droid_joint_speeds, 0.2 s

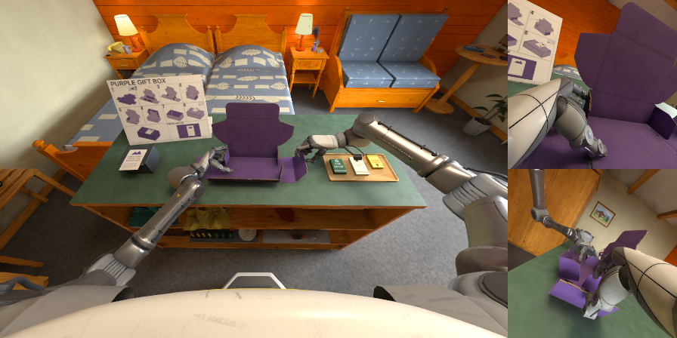R joints 39 57 -41 89 130 -60 -71, 610 -209 81, -4 49 -87, 11 87 49, 18, tips 16 29 121, 17 78 123, 7 47 81, -10 43 72. L joints 10 27 -29 104 33 -23 55, 649 107 34, 24 -82 -51, -96 -14 -23, 66, tips 10 1 134, 15 -114 133, 7 -47 79, -11 -44 70. Torso joints 794. Base. Head 0 52. Camera 142 -4 629, 61 0 -80, 0 -100 0

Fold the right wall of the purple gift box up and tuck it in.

[0.06, 0.14, -0.15, 0.27, -0.08, 0.32, 0.10, 0.81, -0.001, -0.014, 0.003, 0.000, 0.000, 0.000, 0.000, 0.000, 0.000, 0.000, 0.000, 0.000, 0.00, 0.00, 0.00, 0.00, 0.00, 0.00, 0.00, 0.34, 0.000, 0.000, 0.000, 0.000, 0.000, 0.000, 0.000, 0.000, 0.000, 0.000, 0.000, 0.000, 0.000, 0.000, 0.000, 0.00, 0.00, 0.00]
